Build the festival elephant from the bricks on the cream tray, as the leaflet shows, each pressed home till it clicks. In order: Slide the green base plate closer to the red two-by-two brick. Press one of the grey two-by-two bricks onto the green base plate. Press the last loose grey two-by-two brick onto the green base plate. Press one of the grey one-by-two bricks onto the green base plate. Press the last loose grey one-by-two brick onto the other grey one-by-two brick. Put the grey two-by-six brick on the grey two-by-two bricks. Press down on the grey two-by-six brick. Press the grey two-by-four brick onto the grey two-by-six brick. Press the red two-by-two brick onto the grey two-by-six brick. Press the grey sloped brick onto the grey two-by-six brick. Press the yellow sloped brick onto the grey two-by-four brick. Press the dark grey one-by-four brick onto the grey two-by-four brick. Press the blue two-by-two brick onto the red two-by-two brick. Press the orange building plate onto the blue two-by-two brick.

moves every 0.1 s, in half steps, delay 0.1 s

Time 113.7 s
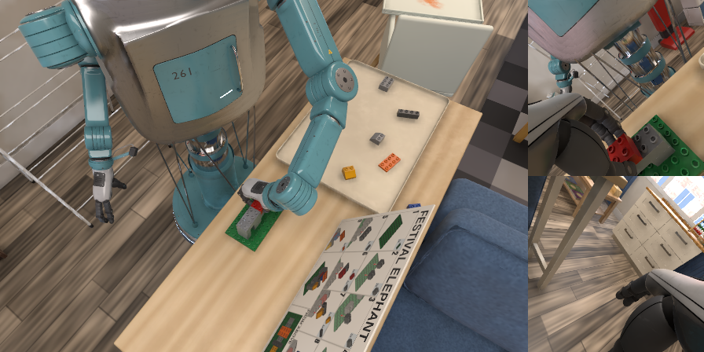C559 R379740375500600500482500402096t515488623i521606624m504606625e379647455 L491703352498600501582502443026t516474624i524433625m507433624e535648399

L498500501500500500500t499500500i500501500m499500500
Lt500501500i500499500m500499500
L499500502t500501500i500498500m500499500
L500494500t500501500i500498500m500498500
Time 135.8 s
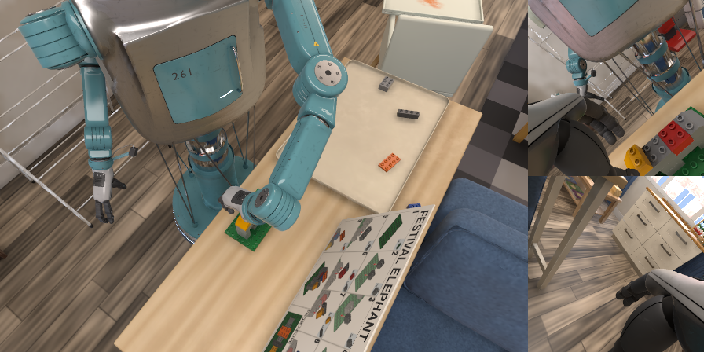C559 R379740374500600500482500402096t515488623i521606624m504606625e379647455 L482687340500600502581501442044t515483624i523424625m507424625e527629385

L500486500
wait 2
Li501499500
Lt500503501i500495501m499504498
Lt499512502i497486502m498520487
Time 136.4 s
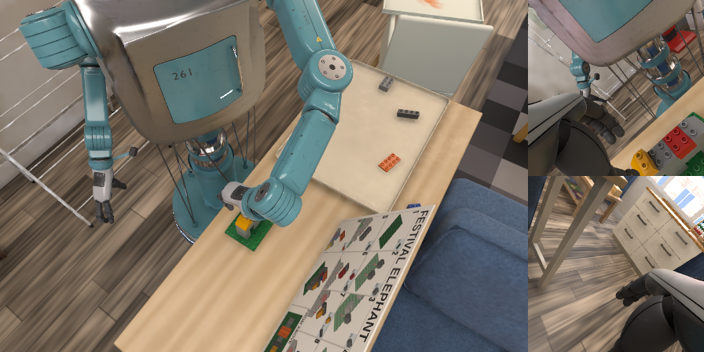C559 R379740374500600500482500402096t515488623i521606624m504606625e379647455 L482686340500600502581502442044t515483624i523424625m507424625e527628385

Lt500520501i494479500m499527471
Lt500522498i493481498m500525459
Lt501517497i495485497m502512466
Lm501502483
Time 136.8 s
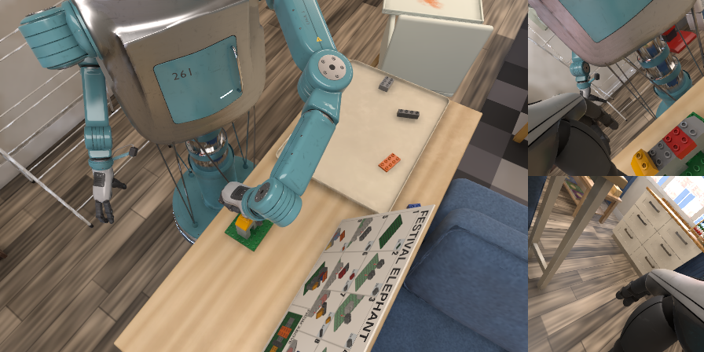C559 R379740374500600500482500402096t515488623i521606624m504606625e379647455 L482686340500600502581502442060t515503625i518403626m505453594e527628385

Lm500501492
hold
hold
Le494516505
